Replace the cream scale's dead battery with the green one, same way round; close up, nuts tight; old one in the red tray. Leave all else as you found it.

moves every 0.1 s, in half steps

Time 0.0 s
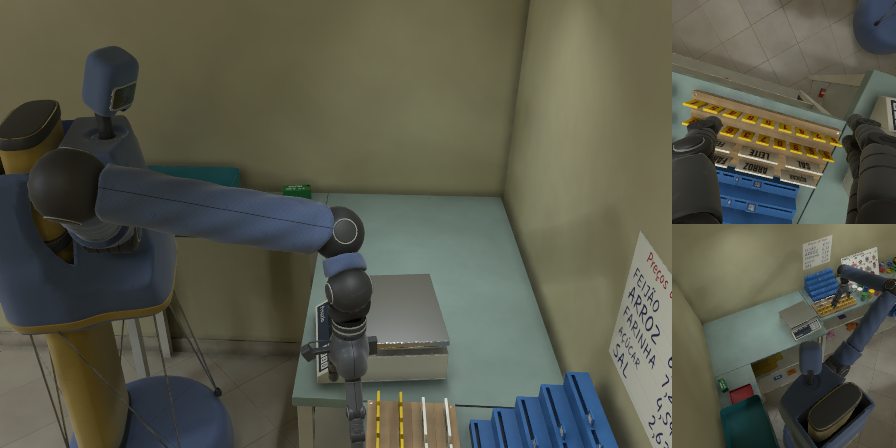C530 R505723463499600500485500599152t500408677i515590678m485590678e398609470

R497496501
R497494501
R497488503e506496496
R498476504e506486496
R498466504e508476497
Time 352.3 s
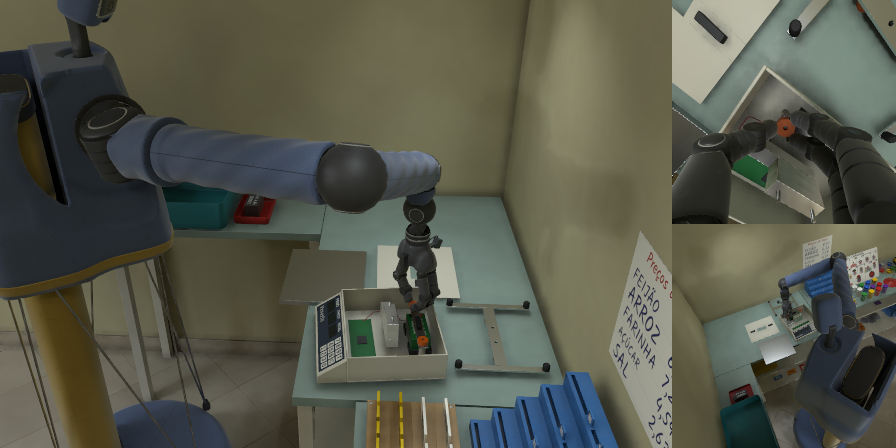C530 R549745575499600500558500419014t500481676i515516677m485517677e506615486

R500496500501546498500i500494498e500502500
R500496500500574500500m500495498
R500496500500592500500m500495499
R500498500500598500500
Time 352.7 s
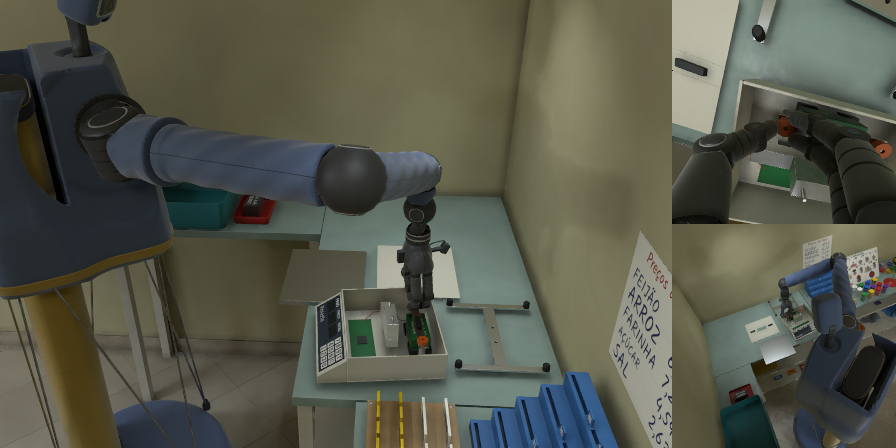C530 R549745576500600500515500401012t500481676i515515677m485516676e506616486

R500498500500600500500e502514501
R500498500500600500500t500510497
R498498499500598500500
R498498499500600500500t500507498i500497500m500496499e499514497
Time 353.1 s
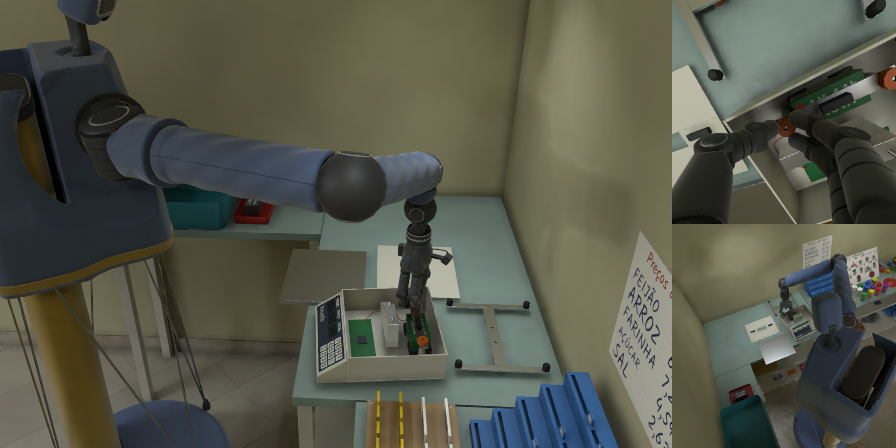C530 R550745575500600500446500416011t500482676i515515677m485517677e505619485

R499498497500600500500t500502499i500500501m500498499
R496498498500600500500
R496500498500600500500e499512497
R496500498500598500500
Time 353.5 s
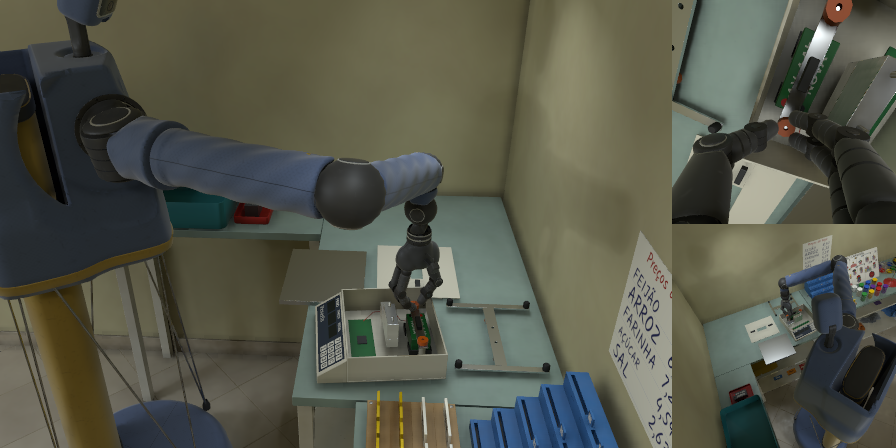C530 R550745575500600500404500474012t500482676i515515677m485517677e505621484

R497498501500598500500m500498500
R497498501500600500500e499514493
R496498500500598500500
R496498500500598500500e499510497
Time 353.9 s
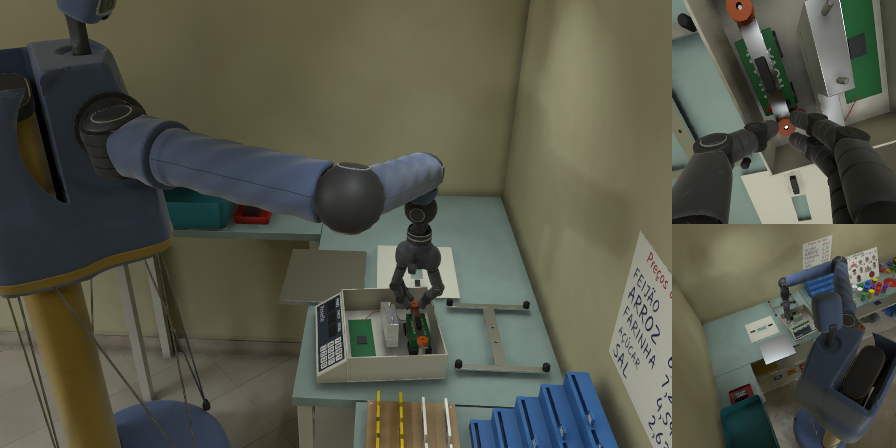C530 R550745575500600500410500544012t500482675i515516678m485518677e505623484

R496500500500598500500t500502500i500499499m500497499
R497498501502598501500
R497500501503598499500
R497500501501598498500e498508499
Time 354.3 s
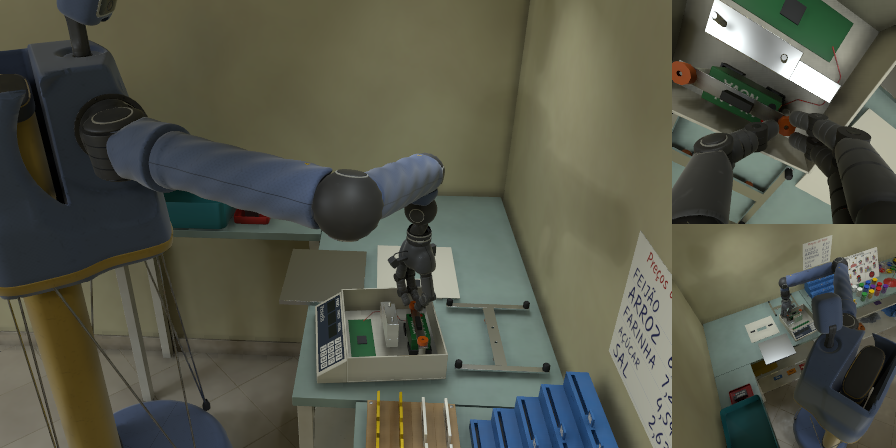C530 R550745574500600500462500592012t500482676i515516677m485517677e504626482

R495498502500598500500
R497498503500598500500
R497500503502598501500
R497500503502598501500
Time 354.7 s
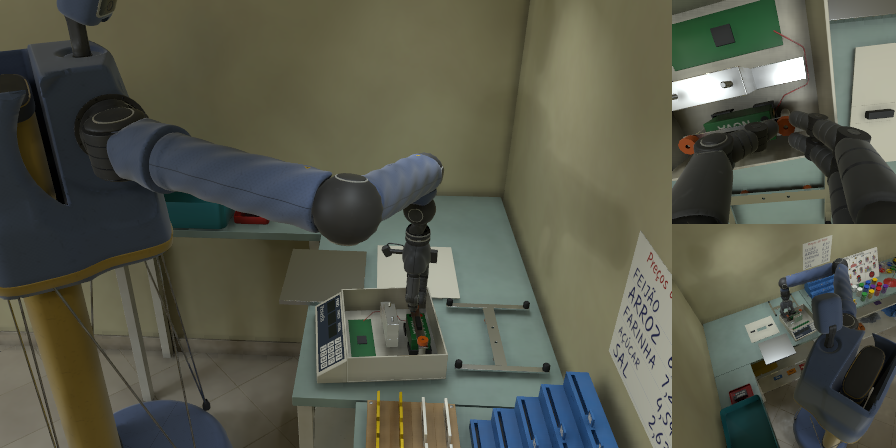C530 R549745574500600500532500595012t500482676i515515677m485517677e504628482

R497500501500574500500e499500502
R497500501500534500500
hold
hold
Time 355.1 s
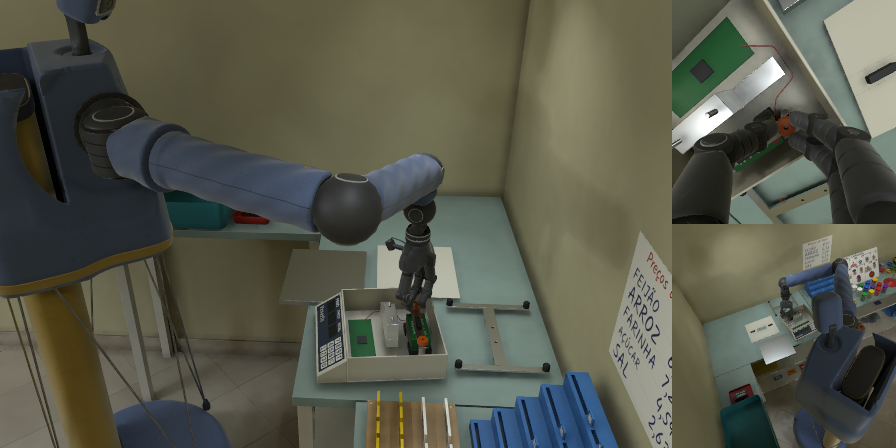C530 R549745575499600500561500579012t500482676i515515677m485517677e504627482

Rt500503499
Rt500502500m500499500
R499498502501496498500t500499500i500501500m500501500
R499496502501492498500t500498500i500502500m500502500
R497494501500484500500t500497500i500503500m500503500
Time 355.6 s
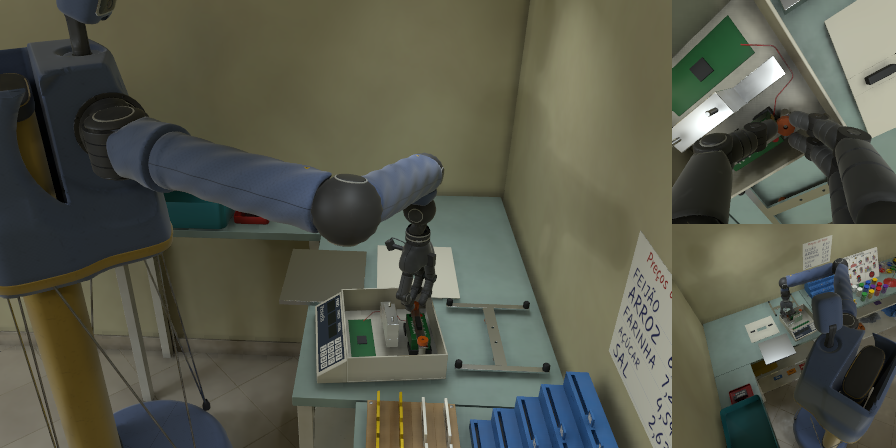C530 R549745575500600500559500580013t500480676i515516677m485517677e504627482

R499494502498454499500t500496500i500504500m500504500
R499496502498422499500t500497500m500502500
R497496501500406500500t500498500i500503500m500502500e501492503
R497496501500404500500t500499500i500503501m500502501
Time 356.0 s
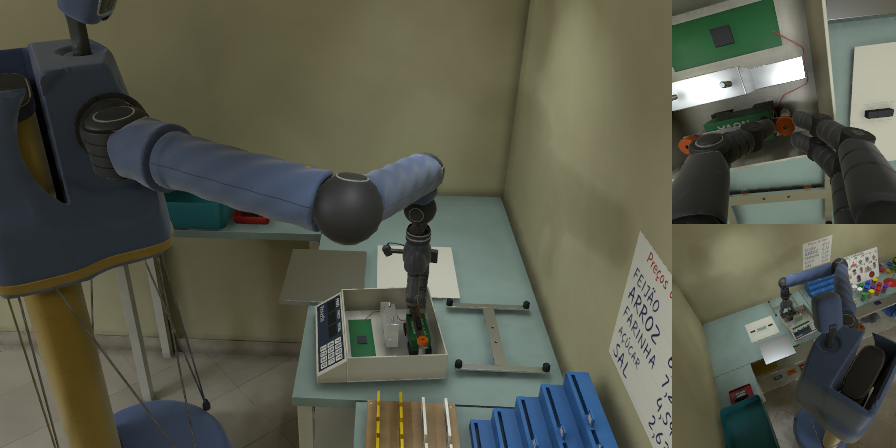C530 R549744575500600500515500599021t500477676i515520677m485520677e504626482

R499494502501404498500t500499500i500503501
R499496502500404500500e502492501
R500496500498406499500m500501500
R499496502498404499500
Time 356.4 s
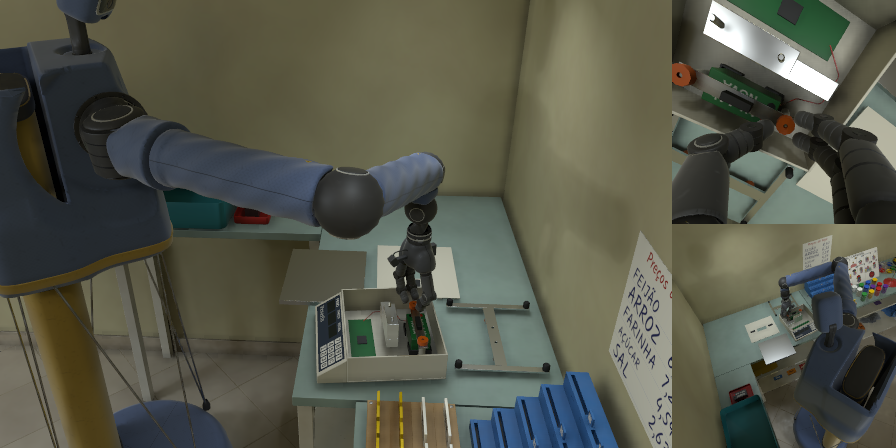C530 R550744575500600500448500585024t500476676i515522678m485522678e504624483

R497498503498402499500e502492501
R498498504500400500500
R498496504500400500500
R497496501500400500500e501490503
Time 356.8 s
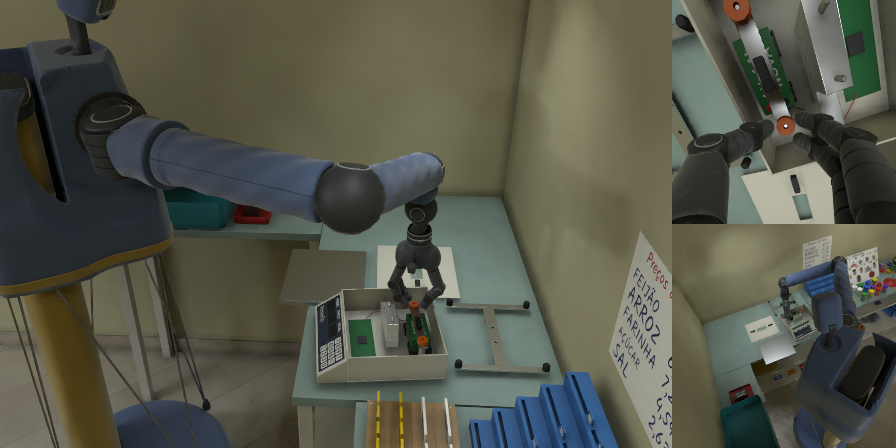C530 R550744575500600500404500529024t500476676i515522678m485523678e505623484

R497496501501400498500
R499496502499400497500
R497496503498400499500
R497498503498400499500e505490509
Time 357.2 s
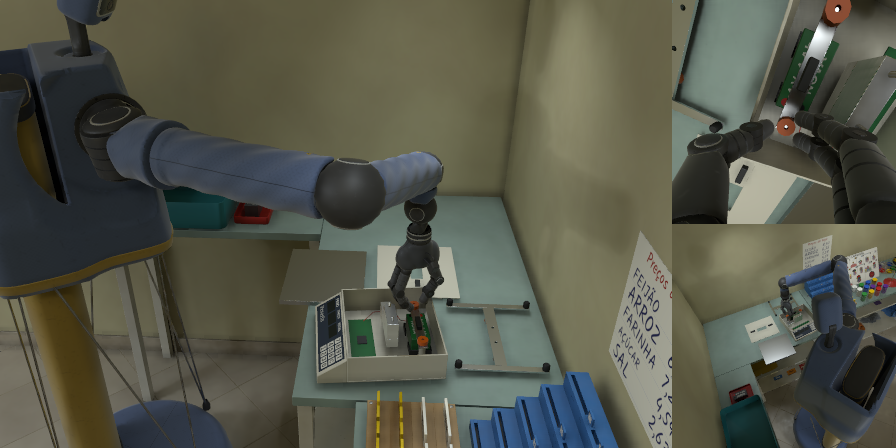C530 R550744575500600500410500457024t500476676i515522678m485523678e505621484

R497498503500400500500
R497500503500400500500
R496504500500416500500e502494505
R497502501500452500500
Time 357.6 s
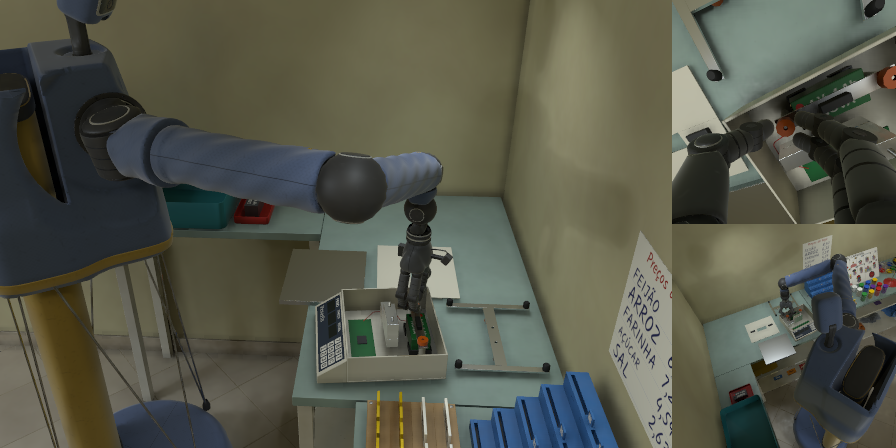C530 R550745575500600500458500409024t500476676i515522678m485523678e506618485

R497500501
hold
hold
hold
Rt500504500i500496500m500495500
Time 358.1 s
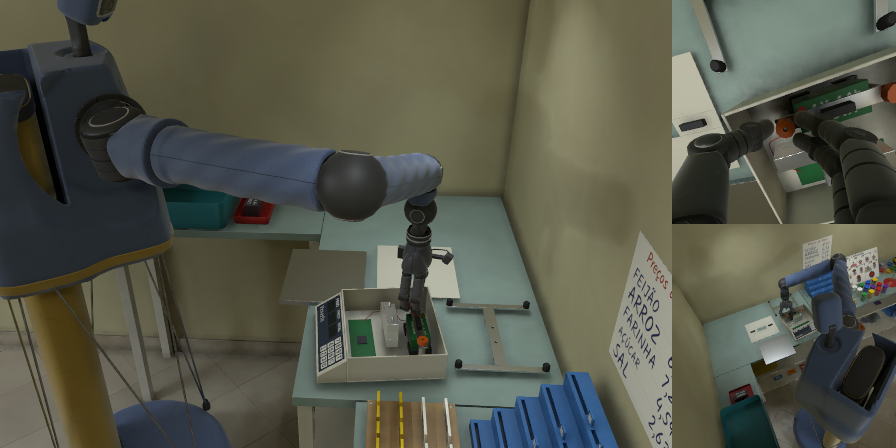C530 R550746575500600500464500407024t500476676i515522678m485523678e506618486

R496496500500504500500
R496496500500508500500t500504500
R497496501500510500500t500501500i500499500m500499500
R498498499500512500500t500507497i500496498m500496498
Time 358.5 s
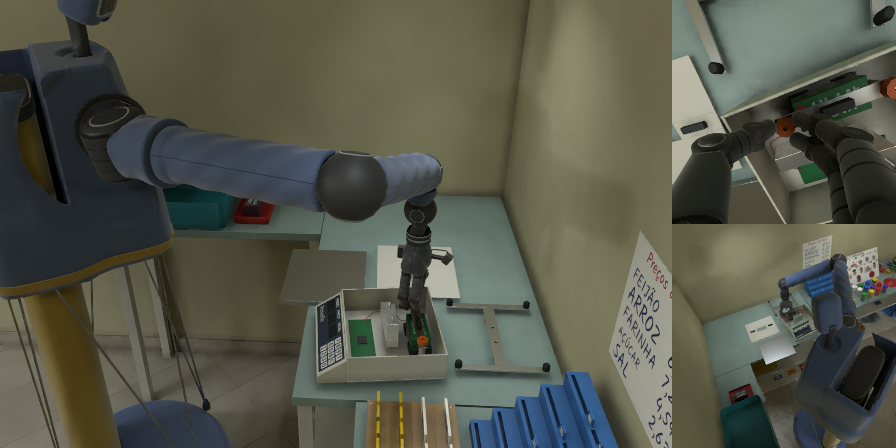C530 R550745575500600500460500408017t500479677i515519678m485518678e506618486

R498498499501514498500t500513495i500492497m500491497
R497496501499520497500t500511495m500493497
R498496499498530499500t500512495m500492497
R498496499500556500500t500513495i500493498m500491497
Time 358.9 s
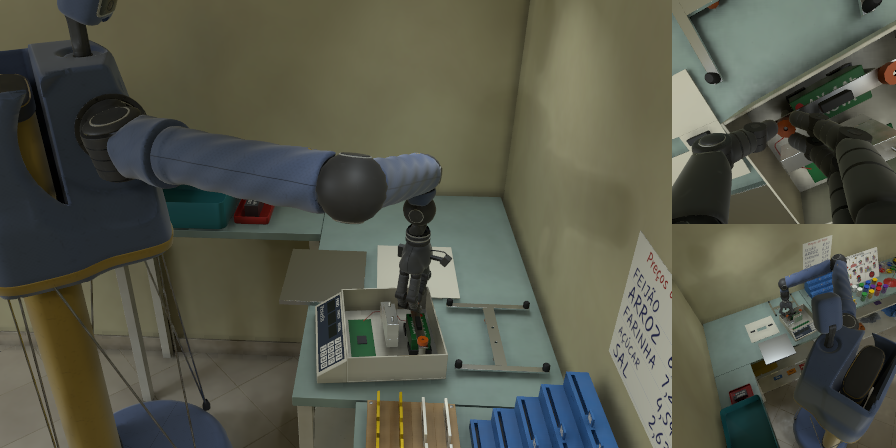C530 R550746575500600500447500415012t500481675i515516676m485517677e506619485

R498496499502582501500t500513495e499510497
R499496497500596500500t500514494i500492497m500490496
R499496497500598500500t500515494i500491497m500489496
R496496498500598500500
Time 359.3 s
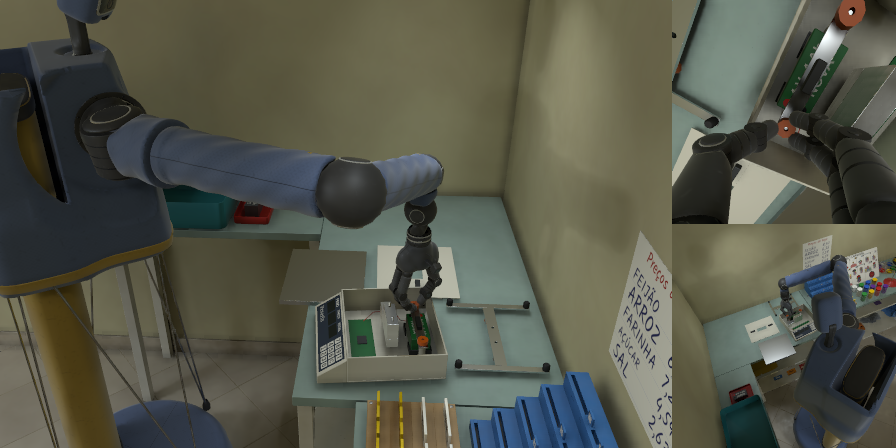C530 R550746575500600500406500465012t500482675i515515676m485517677e505621484

R496496498500600500500e498508495
R496496498500596500500
R496496498500566500500
R497496501500528500500
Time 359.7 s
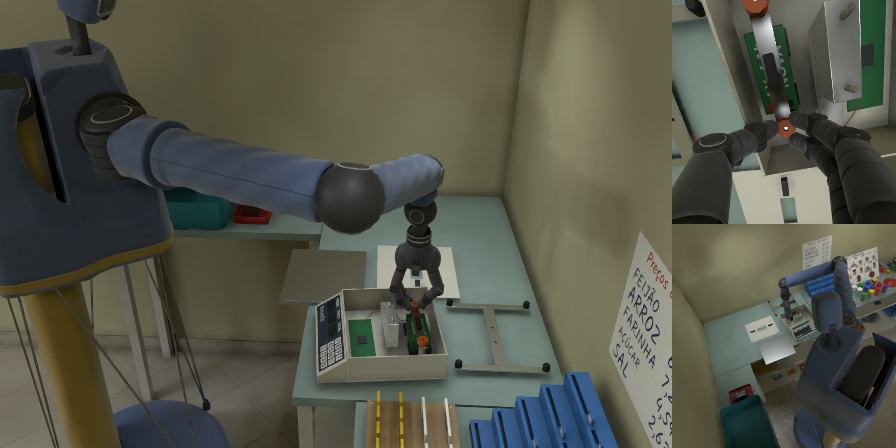C530 R550746575500600500404500527012t500482675i515515676m485517677e505623484

hold
hold
R496494500500498500500t500509497i500495498m500492497
R496492500t500502500i500499500m500499500
